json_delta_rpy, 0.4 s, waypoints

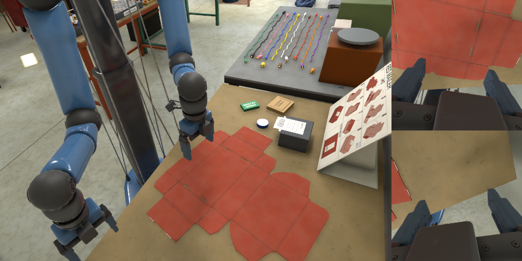R 457 -458 172, 0 0 -100, 0 -100 0, 94. L 455 -71 197, 0 0 -100, 0 -100 0, 94. Base. Camera 860 -445 763, -55 50 -67, 73 68 -9

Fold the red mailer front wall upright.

{"right": {"position": {"x": -25.0, "y": 74.3, "z": -16.0}, "rotation": {"roll": -0.7, "pitch": -0.6, "yaw": 14.3}, "grip": 0.57}, "left": {"position": {"x": 10.7, "y": 41.8, "z": -31.8}, "rotation": {"roll": -0.2, "pitch": -2.0, "yaw": 0.0}}, "base": {"forward": 0.3, "left": -0.8, "turn_left": 0.0}}
